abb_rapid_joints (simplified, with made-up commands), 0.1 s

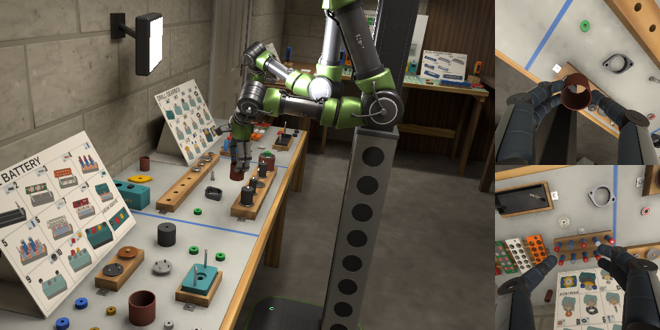R joints 24 -9 119 -37 -92 -119, 363 -420 209, 1 0 -100, 5 100 0, 60, tips 0 -39 145, 12 38 147, -12 38 147. L joints 3 -36 129 34 -72 118, 276 171 161, 1 0 -100, 59 -81 0, 36, tips 0 27 145, 12 -26 146, -12 -27 146. Torso joints 836. Base. Camera -20 1389 648, 20 -91 -36, -97 -24 8
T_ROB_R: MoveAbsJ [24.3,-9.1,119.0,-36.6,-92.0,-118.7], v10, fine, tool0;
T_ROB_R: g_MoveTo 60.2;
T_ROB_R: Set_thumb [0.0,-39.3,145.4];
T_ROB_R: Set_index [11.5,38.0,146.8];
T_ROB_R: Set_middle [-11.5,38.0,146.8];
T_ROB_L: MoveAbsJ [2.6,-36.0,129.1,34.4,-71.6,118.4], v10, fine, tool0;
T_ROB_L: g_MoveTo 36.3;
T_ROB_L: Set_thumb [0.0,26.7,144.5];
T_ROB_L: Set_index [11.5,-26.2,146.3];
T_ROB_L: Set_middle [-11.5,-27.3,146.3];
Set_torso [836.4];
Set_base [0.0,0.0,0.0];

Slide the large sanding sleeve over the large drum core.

T_ROB_R: g_MoveTo 60.4;
T_ROB_R: Set_thumb [0.0,-38.6,145.8];
T_ROB_R: Set_index [11.5,38.4,146.8];
T_ROB_R: Set_middle [-11.5,38.4,146.8];
T_ROB_L: MoveAbsJ [1.0,-42.4,129.8,34.7,-65.1,117.7], v300, fine, tool0;
T_ROB_L: g_MoveTo 21.9;
T_ROB_L: Set_thumb [0.0,15.9,141.5];
T_ROB_L: Set_index [11.5,-16.4,144.1];
T_ROB_L: Set_middle [-11.5,-17.6,144.3];
Set_base [0.1,-0.1,0.0];
